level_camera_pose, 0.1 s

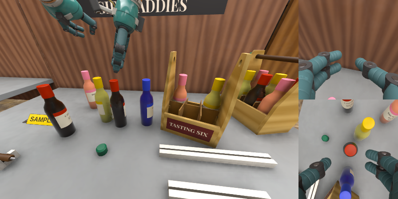R -96 51 311, -31 95 -8, -23 1 97, 56, tips 0 -37 145, 12 36 146, -12 36 147. L -246 -47 467, -7 41 91, 100 0 8, 22, tips 0 20 145, 12 -19 147, -12 -19 146. Base. Head 2 29. Camera 285, 0 48 88, 100 0 0
R476513328469595492477501597056t500500500i500500500m500500500 L438488367493541591600500508022t500500500i500500500m500500500 B500500500 E500500

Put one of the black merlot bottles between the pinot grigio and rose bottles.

R475515328466594493479500598057i500501500 Li500499500
